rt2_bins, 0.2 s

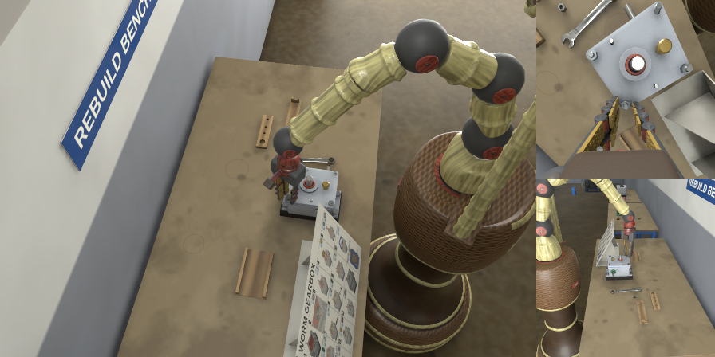R 463 317 151, 0 1 -100, -99 12 0, 26. Base. Camera 61 962 1465, 32 -43 -85, -84 -54 -4

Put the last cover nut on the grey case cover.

0 130 125 152 128 128 128 186 128 128 128
